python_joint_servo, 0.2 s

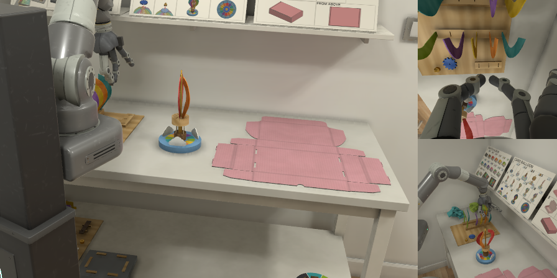R joints -27 40 13 83 -37 66 10, 601 345 184, 11 -8 -99, 94 32 8, 6, tips 0 -16 176, 30 125 157, 0 13 178, -30 125 156. Torso joints 780. Base. Camera -609 -752 666, 80 45 -41, 51 -86 5
arm.servo_j([-0.475, 0.701, 0.219, 1.456, -0.641, 1.152, 0.181])
arm.gripper.move(0.006)
arm.move_thumb(0.000, -0.016, 0.176)
arm.move_index(0.030, 0.125, 0.157)
arm.move_middle(0.000, 0.013, 0.178)
arm.move_ring(-0.030, 0.125, 0.156)
torso.move(0.780)
base.move(0.000, 0.000, 0.000)

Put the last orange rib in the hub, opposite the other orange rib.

arm.servo_j([-0.521, 0.754, 0.208, 1.391, -0.678, 1.166, 0.172])
arm.gripper.move(0.005)
arm.move_thumb(0.000, -0.015, 0.175)
arm.move_middle(0.000, 0.013, 0.177)
arm.move_ring(-0.030, 0.126, 0.156)
